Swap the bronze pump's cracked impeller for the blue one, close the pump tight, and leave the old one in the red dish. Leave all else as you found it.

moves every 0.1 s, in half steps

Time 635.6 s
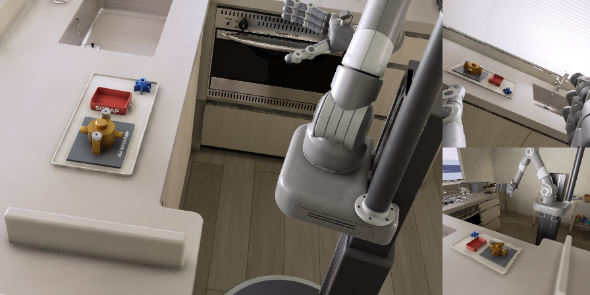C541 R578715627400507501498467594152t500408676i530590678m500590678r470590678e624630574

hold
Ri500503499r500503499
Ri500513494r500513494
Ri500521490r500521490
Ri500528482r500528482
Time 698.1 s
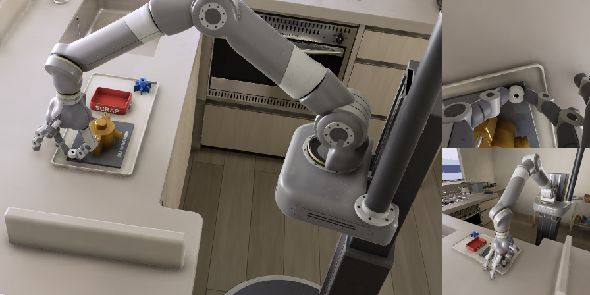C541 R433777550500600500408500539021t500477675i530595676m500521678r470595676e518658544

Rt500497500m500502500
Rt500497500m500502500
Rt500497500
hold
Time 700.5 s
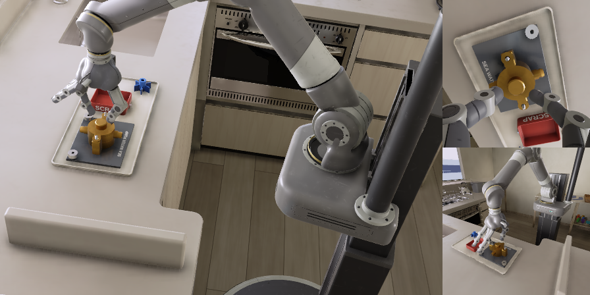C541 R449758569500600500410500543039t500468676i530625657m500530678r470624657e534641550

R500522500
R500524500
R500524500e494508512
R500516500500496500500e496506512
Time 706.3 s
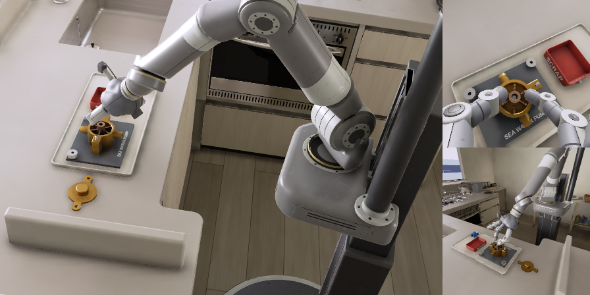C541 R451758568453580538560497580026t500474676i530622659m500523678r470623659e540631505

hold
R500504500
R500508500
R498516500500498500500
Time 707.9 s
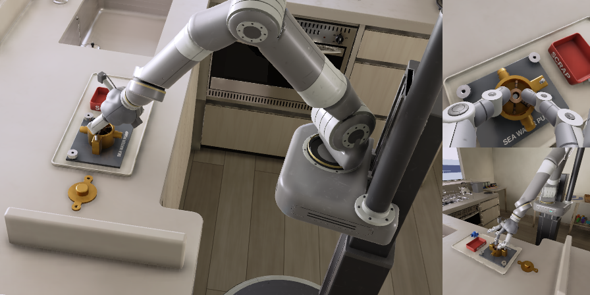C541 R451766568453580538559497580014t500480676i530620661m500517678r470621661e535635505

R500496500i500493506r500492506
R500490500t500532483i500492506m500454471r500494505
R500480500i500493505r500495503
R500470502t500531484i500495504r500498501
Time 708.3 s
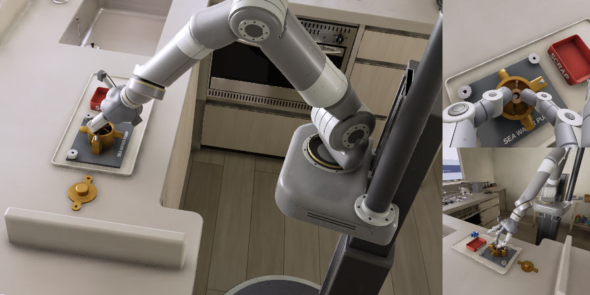C541 R450764568453580538559497580013t500481675i530610669m500517677r470610669e537634505

R500458508
R501454518500502500500r500494503
R500458548500504500500
R501468580498506500500i500499500r500493504
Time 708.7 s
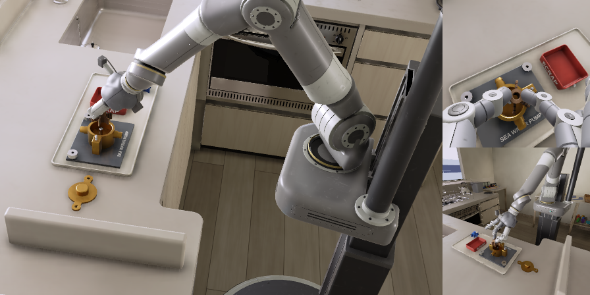C541 R451754574453579539560497580013t500481675i530609670m500517677r470604672e542629510

R502482598498506500500i500499501r500493503
R500494602500506500500i500498501r500494503
R500508598500506500500i500496502r500495502
R500518596500506500500i500497501r500496502
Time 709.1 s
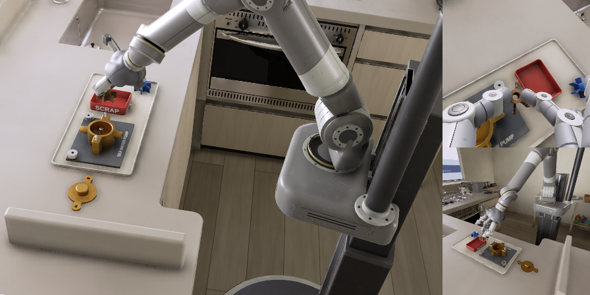C541 R451753595456580540564497577013t500481675i530606671m500517677r470598675e540630526

R501534588500506502500i500497502
R503546572500506502500i500495502
R502544540
R501532514500502500500
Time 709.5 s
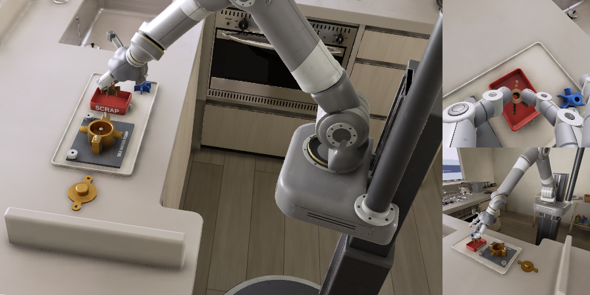C541 R451762611457580542567497574013t500481675i530600674m500517677r470595676e535636538

R502514502i500496502
Ri500495502
R500500500
hold
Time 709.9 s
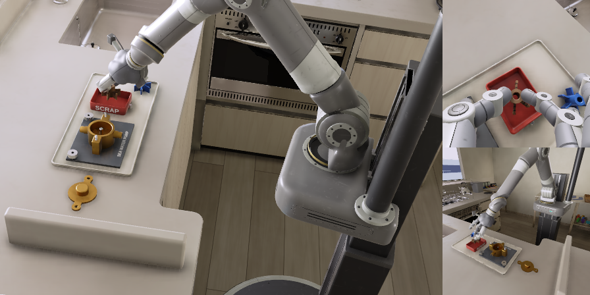C541 R451764612457580542568497574013t500481675i530595676m500517677r470595676e533637538

R500500500502502500500
R500502498500508500500
R498506498500516500500
R498518500500522500500
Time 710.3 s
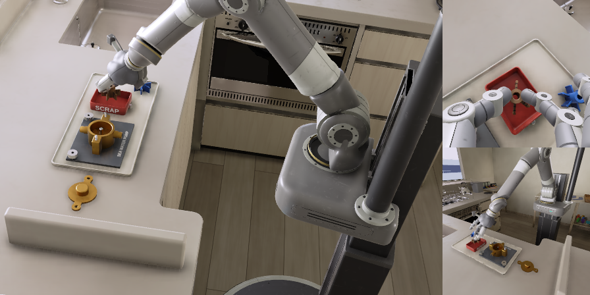C541 R451764612460580545572497569013t500481675i530594676m500517677r470595676e531639534

R496526500500524500500
R498530500502516500500
R500530500
R500522500502498500500
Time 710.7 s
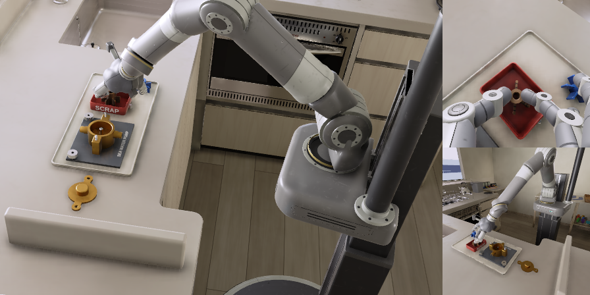C541 R451771612465580550580497560013t500481675i530594676m500517677r470595676e523646527

R502512502500494500500t500525488m500461479
R502506500500498500500t500510496m500484494
R500502500500504500500t500499500m500501500
Rt500498500m500502500
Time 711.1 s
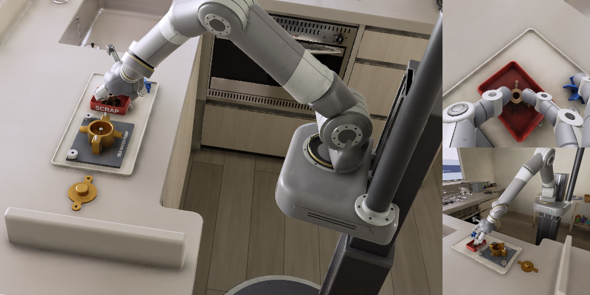C541 R451772612465580549579497561015t500480675i530594676m500518678r470595676e522647527

Rt500497500m500503500
Rt500496500m500503500
Rt500493500i500514493m500506500r500514493
Ri500520489m500505500r500519489
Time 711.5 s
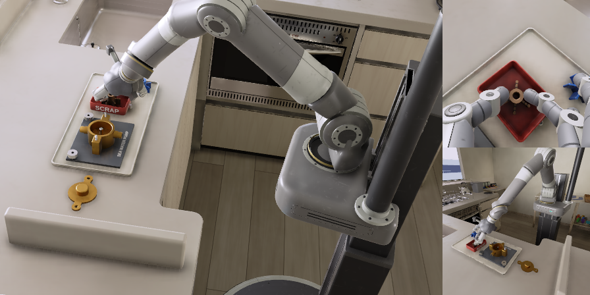C541 R451773612465580550580497561023t500476675i530596676m500522678r470597676e522647527

R500500500t500496500i500520488r500519489
Ri500516489r500515489
R500496500i500512491r500513490
R500490500i500509493m500501500
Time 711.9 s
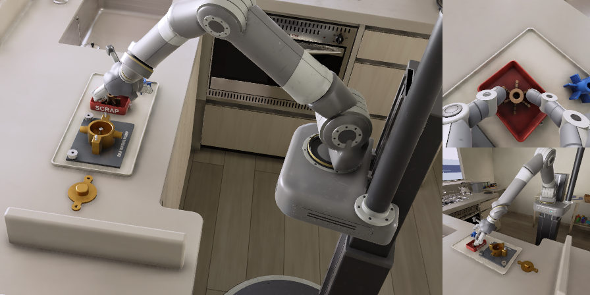C541 R451772612465580550580497560030t500472675i530618662m500526678r470618662e522647527

R502478502500498500500i500506495r500506495
R508468508500496500500
R525468525500490500500
R540472543498484500500r500501499
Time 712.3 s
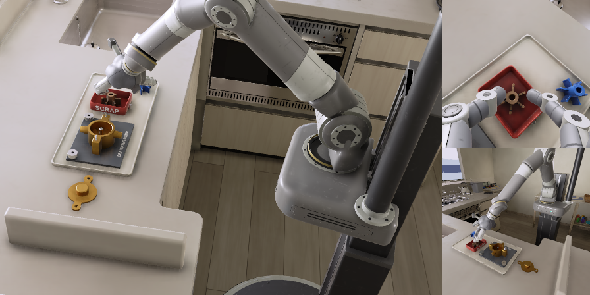C541 R453767614464580548577497564031t500472675i530624657m500527678r470624658e527642530

R546476552498480502500
R544484550500480502500
R542492544500484500500
R540496543500484500500
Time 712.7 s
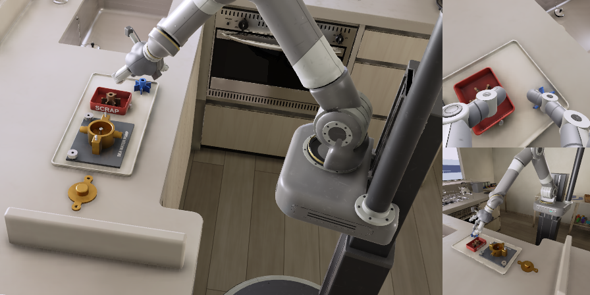C541 R463763625457579543568497573031t500472675i530624657m500527678r470624657e540635549

R540500547500484502500e559492580
R544510548500484502500e557500580
R540514541500484502500e551506572
R525514525500488502500e532506549
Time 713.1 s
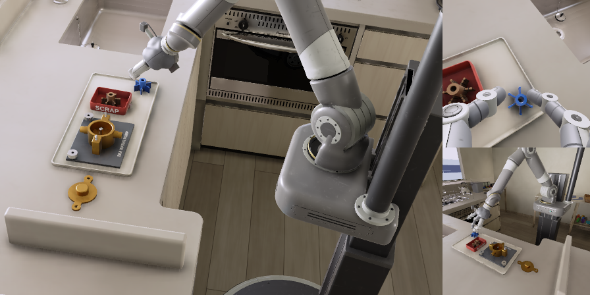C541 R471764634451579538558497581031t500472675i530624657m500527678r470625657e552634565

R508512508e513506526
R500506500e504504510
Re502502502
hold
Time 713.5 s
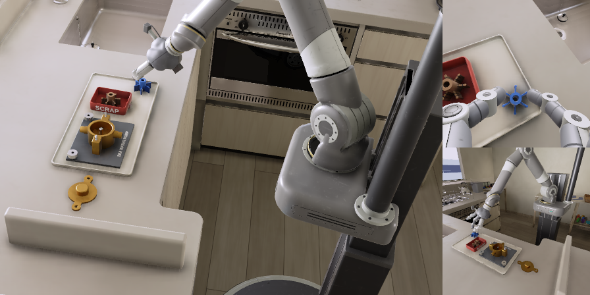C541 R473766636450578537556497583031t500472675i530624657m500527678r470625657e554635569

hold
R500504500
R502508500
R502516500
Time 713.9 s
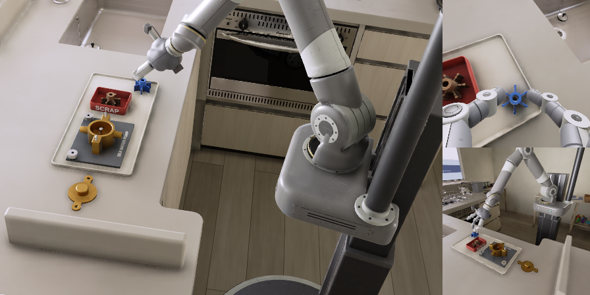C541 R473767636450578537556497583031t500472675i530624657m500527678r470625657e554635569

R502522500
R502526502
R502524500
R502516500500496500500
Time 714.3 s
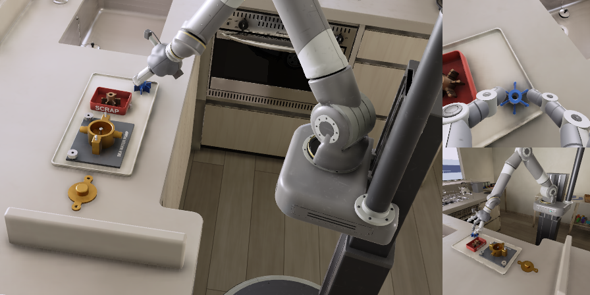C541 R473772636450578537556497583031t500472675i530624657m500527678r470625657e550638570

R500508500t500503500m500496500
R500504502t500511500m500488500
R500502498500502500500
R500502498500504500500t500503499i500500501m500494498r500499501
